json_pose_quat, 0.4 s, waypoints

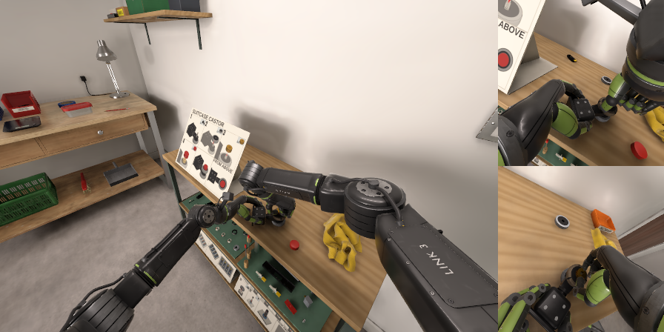R 582 -123 43, 0 1 -100, 17 -98 -1, 4, tips 17 34 106, 18 63 107, 7 43 70, -9 40 63, -21 40 56. L 594 -54 32, -8 -82 -56, -99 11 -2, 45, tips 16 -18 124, 23 -78 125, 6 -77 125, -10 -43 56, -22 -41 51. Base. Camera 111 -1 575, 83 -2 -56, -3 -100 0
{"right": {"position": [0.582, -0.123, 0.043], "rotation": [0.003, -0.996, -0.087, 0.001], "gripper": 0.004, "thumb": [0.017, 0.034, 0.106], "index": [0.018, 0.063, 0.107], "middle": [0.007, 0.043, 0.070], "ring": [-0.009, 0.040, 0.063], "little": [-0.021, 0.040, 0.056]}, "left": {"position": [0.594, -0.054, 0.032], "rotation": [0.343, 0.586, -0.662, 0.317], "gripper": 0.045, "thumb": [0.016, -0.018, 0.124], "index": [0.023, -0.078, 0.125], "middle": [0.006, -0.077, 0.125], "ring": [-0.010, -0.043, 0.056], "little": [-0.022, -0.041, 0.051]}, "base": [0.000, 0.000, 0.000]}

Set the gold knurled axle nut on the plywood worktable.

{"right": {"position": [0.584, -0.127, 0.044], "rotation": [0.002, -0.862, -0.506, -0.001], "gripper": 0.000, "thumb": [0.019, 0.044, 0.100], "index": [0.020, 0.053, 0.101], "middle": [0.007, 0.043, 0.065], "ring": [-0.010, 0.041, 0.058], "little": [-0.021, 0.040, 0.053]}, "left": {"position": [0.591, -0.054, 0.022], "rotation": [0.343, 0.589, -0.664, 0.309], "gripper": 0.030, "thumb": [0.019, -0.070, 0.099], "index": [0.021, -0.047, 0.116], "middle": [0.005, -0.049, 0.114], "little": [-0.021, -0.041, 0.051]}}
